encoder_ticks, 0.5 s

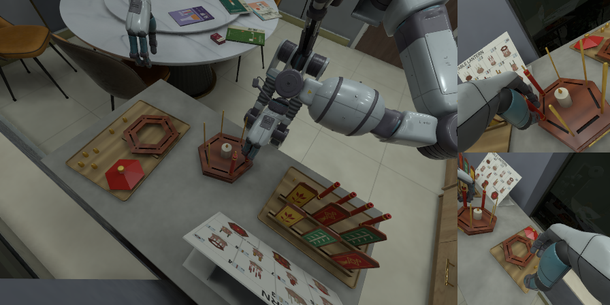R joints 132 87 -116 128 75 -50 21, 564 -361 252, 0 0 -100, 91 42 0, 56, tips 21 20 153, 33 96 154, 9 96 154. L joints 79 48 -84 131 22 -90 93, 574 102 97, 7 -2 -100, -98 -17 -6, 5, tips 21 -44 153, 34 -71 155, 9 -67 154. Torso joints 498. Base. Camera 970 216 704, -48 -24 -85, -57 81 9
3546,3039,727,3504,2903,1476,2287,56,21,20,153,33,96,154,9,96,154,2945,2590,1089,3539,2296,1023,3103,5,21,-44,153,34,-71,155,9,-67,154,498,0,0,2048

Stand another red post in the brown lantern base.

3546,3039,727,3504,2903,1476,2287,56,21,20,153,33,96,154,9,96,154,2946,2591,1090,3539,2296,1023,3103,8,22,-42,153,34,-73,155,9,-69,154,498,0,0,2048
